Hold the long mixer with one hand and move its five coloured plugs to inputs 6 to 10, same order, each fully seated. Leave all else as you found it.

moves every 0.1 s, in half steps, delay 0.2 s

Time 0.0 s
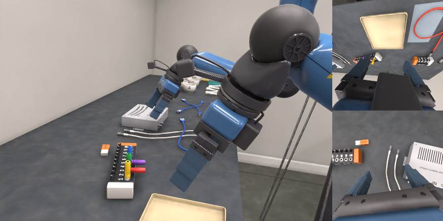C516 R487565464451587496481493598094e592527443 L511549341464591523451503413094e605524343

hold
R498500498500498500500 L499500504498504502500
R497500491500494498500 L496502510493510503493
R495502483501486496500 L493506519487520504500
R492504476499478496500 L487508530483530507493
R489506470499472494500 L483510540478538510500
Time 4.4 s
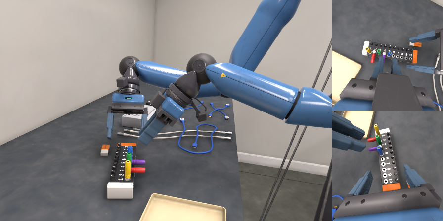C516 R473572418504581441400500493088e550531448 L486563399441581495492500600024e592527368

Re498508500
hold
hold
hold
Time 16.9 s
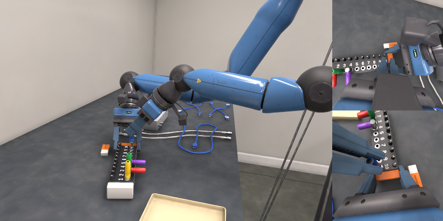C516 R472586427504582443400500492060e548534450 L474570425437577512520500598012e579519378

L498516500
L498526500500500498500
L500538500501500496500
L500548498
L500550498
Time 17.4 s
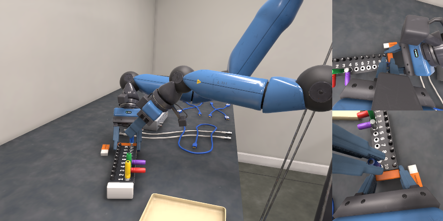C516 R472586427504582443400500492060e548534450 L473571425437577512520500598012e579519378

hold
hold
R503512496 L500516498501500496500
R502506500500500500510 L498508498500500498511
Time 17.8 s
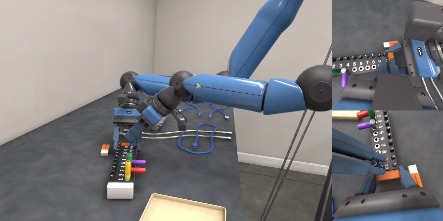C516 R472586427504582443400500492060e548534450 L473574425437576513520500598012e579519378

L498506500
L498506500500500500500
L498502500
R500500500
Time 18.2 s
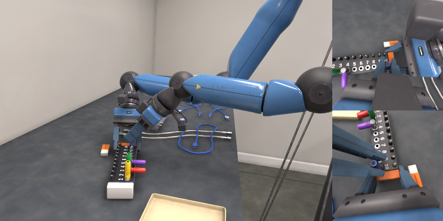C516 R472586428504582443400500492064e548535450 L473574425437577513520500598023e579520378

hold
L504496499
L514484498500500498500
L525472494499500496500
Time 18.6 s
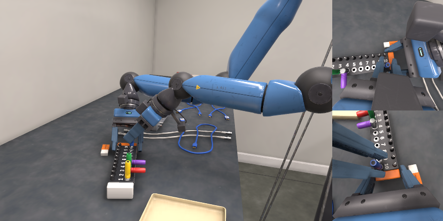C516 R472587428504582443400500492070e549535450 L473574425437576513520500598023e579520378

L528470478499498496500
L525476462499494496500
L517488434499488496500
R500500498 L511496411499484494500
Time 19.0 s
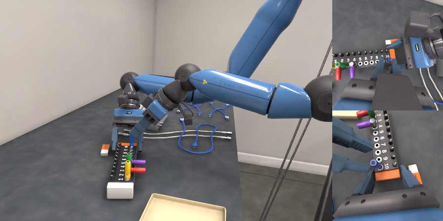C516 R472587428504582443400500492070e549535450 L478569423438578512519500598023e583523376

R501498482 L509500402499482492500
R502494464498500500500 L509500402499480492500
R504492452 L509502400499480494500
R505490448498500500500 L508500404499482494500
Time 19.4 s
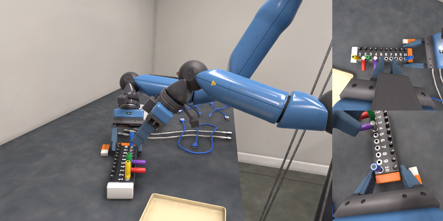C516 R472586425504582443400500492070e549535450 L481567402442581504506500600023e588528369

R504490452 L509500422499486494500
R505492460498500500500 L507500444499488496500
R504496476 L503500470
L499498492500498500500
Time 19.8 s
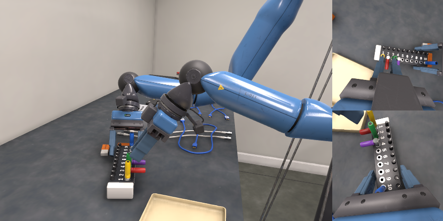C516 R473584414504581442400500492070e550535447 L483568383445584497494500600023e590531362

hold
R500500502500500500490
hold
hold
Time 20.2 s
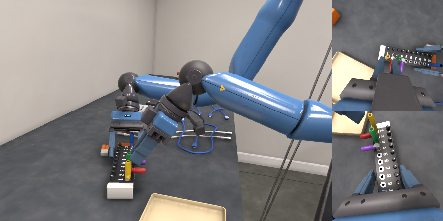C516 R473584412505581442400500492070e550536446 L483567381446584496492500600023e590532361

hold
R500500500
hold
hold
hold
